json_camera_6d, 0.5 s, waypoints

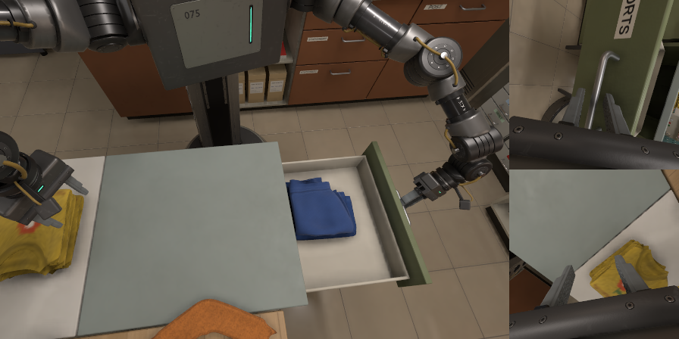R -368 71 516, -3 46 89, -40 81 -43, 64. L 451 111 810, -66 61 43, -68 -26 -68, 30. Base. Camera 1523, 3 -46 -89
{"right": {"position": [-0.368, 0.071, 0.516], "rotation": [0.917, 0.366, -0.156, -0.397, 0.812, -0.429], "gripper": 0.064}, "left": {"position": [0.451, 0.111, 0.810], "rotation": [0.302, 0.750, -0.589, -0.683, -0.260, -0.682], "gripper": 0.030}, "base": [0.000, 0.000, 0.000]}

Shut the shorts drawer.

{"right": {"position": [-0.368, 0.072, 0.516], "rotation": [0.917, 0.366, -0.156, -0.397, 0.812, -0.428], "gripper": 0.064}, "left": {"position": [0.451, 0.111, 0.810], "rotation": [0.301, 0.751, -0.588, -0.685, -0.259, -0.681], "gripper": 0.000}, "base": [0.000, 0.000, 0.001]}
